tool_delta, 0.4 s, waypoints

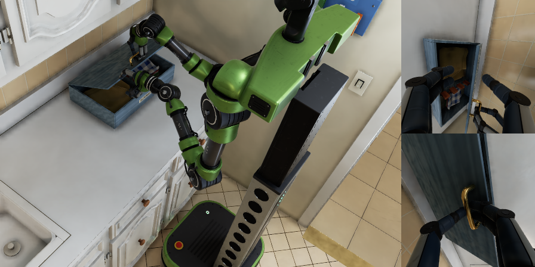R -95 1280 1479, -8 99 7, 73 11 -68, 5, tips 0 -10 143, 12 10 145, -12 13 146. L -117 1278 1281, -62 66 42, -55 -75 37, 51, tips 0 35 146, 12 -33 146, -12 -33 146. Base. Camera 1539, 12 77 63, 99 -15 0

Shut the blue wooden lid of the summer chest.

R501513513504499499495t500511496i500492497m500489496 L525460463516501499508t500504500i500496500m500495500 B500500500
